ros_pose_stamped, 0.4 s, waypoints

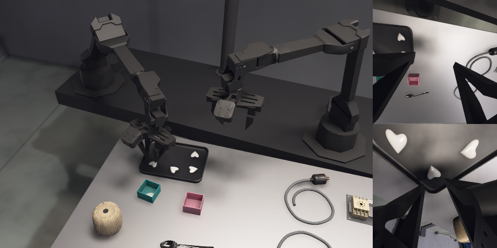R 415 -57 46, 16 -5 -98, 30 96 0, 35. L 319 168 176, -4 6 -100, 2 100 6, 66. Camera 1096 321 868, -70 -27 -66, -36 93 0
right_pose: {position: {x: 0.4147, y: -0.0573, z: 0.0461}, orientation: {x: 0.149, y: 0.985, z: -0.014, w: 0.086}}
right_gripper: {position: 0.0348}
left_pose: {position: {x: 0.3194, y: 0.1678, z: 0.1762}, orientation: {x: -0.011, y: -0.999, z: -0.028, w: 0.018}}
left_gripper: {position: 0.0660}

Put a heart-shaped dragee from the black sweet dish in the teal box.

right_pose: {position: {x: 0.4126, y: -0.0573, z: 0.0176}, orientation: {x: 0.144, y: 0.986, z: -0.011, w: 0.087}}
left_pose: {position: {x: 0.3195, y: 0.1677, z: 0.1760}, orientation: {x: -0.011, y: -0.999, z: -0.028, w: 0.019}}
